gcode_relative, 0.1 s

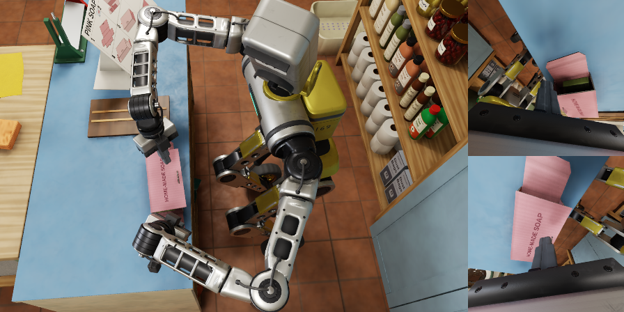R 377 27 102, -13 25 -96, -89 -46 0, 0. L 377 225 68, -31 -36 -88, 74 -67 1, 0. Base. Camera 340 567 1121, -14 -44 -89, -97 24 3

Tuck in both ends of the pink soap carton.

T1 G91 G1 X1.4 Y-19.0 Z-2.1 A-1.5 B-1.3 C7.4 S0.0
T2 G91 G1 X3.5 Y2.8 Z-1.0 A2.4 B-2.6 C-6.5 S0.4
